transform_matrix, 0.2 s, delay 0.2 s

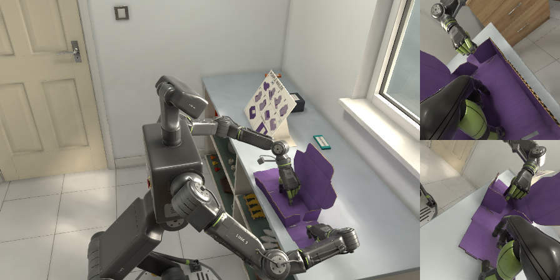R 520 -221 762, -2 15 -99, -5 99 15, 32, tips 16 14 107, 16 77 108, 6 44 74, -10 40 66, -22 39 60. L 520 41 777, 6 0 -100, -7 100 -1, 46, tips 16 -4 124, 15 -88 125, 6 -43 74, -10 -41 66, -21 -40 59. Base. Camera -123 -1035 1905, 22 80 -56, 97 -25 1
right matrix: -0.999 -0.050 -0.017 0.520 -0.052 0.987 0.152 -0.221 0.010 0.152 -0.988 0.762; gripper: 0.032; thumb: 0.016 0.014 0.107; index: 0.016 0.077 0.108; middle: 0.006 0.044 0.074; ring: -0.010 0.040 0.066; little: -0.022 0.039 0.060
left matrix: -0.996 -0.068 0.065 0.520 -0.068 0.998 -0.001 0.041 -0.064 -0.006 -0.998 0.777; gripper: 0.046; thumb: 0.016 -0.004 0.124; index: 0.015 -0.088 0.125; middle: 0.006 -0.043 0.074; ring: -0.010 -0.041 0.066; little: -0.021 -0.040 0.059
base: 0.000 0.000 0.000

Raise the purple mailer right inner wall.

right matrix: -1.000 -0.013 -0.022 0.521 -0.020 0.936 0.350 -0.212 0.016 0.350 -0.936 0.802; gripper: 0.027; thumb: 0.016 0.018 0.105; little: -0.021 0.039 0.060
left matrix: -0.996 -0.069 0.057 0.517 -0.069 0.998 0.001 0.042 -0.057 -0.003 -0.998 0.768; gripper: 0.031; thumb: 0.019 -0.011 0.125; index: 0.015 -0.089 0.126
base: 0.000 0.000 0.001
